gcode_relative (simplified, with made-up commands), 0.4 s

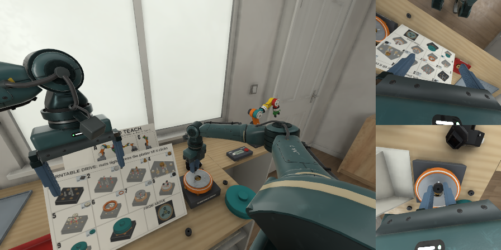R 466 -443 112, 0 0 -100, 6 -100 0, 24. L 412 -65 356, 0 0 -100, 0 100 0, 110. Base. Camera 98 -62 575, 68 -62 -40, -67 -74 0

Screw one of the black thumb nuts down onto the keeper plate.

T1 G91 G1 X0.5 Y-1.2 Z-8.8 A0.0 B0.0 C0.0 S18.0
